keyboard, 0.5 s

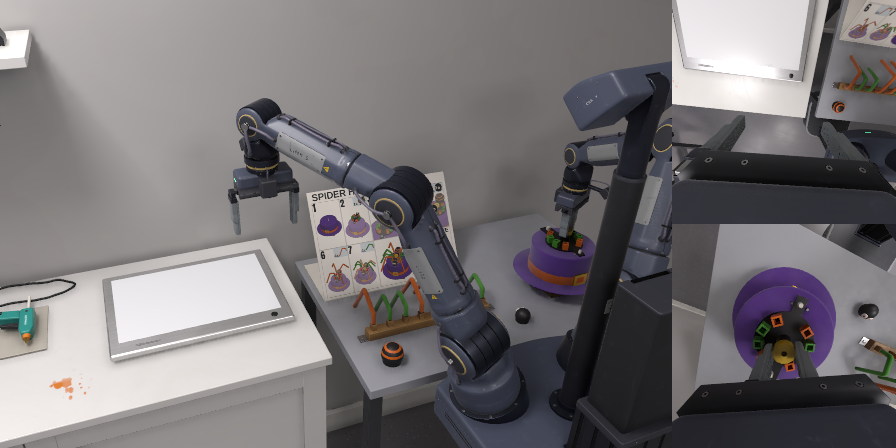R 634 871 1497, 1 100 0, -67 0 -74, 30. L -144 645 1138, 0 100 0, 93 0 38, 110. Base. Camera 1048, 0 50 87, 100 0 0

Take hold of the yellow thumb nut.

R> r1 z15
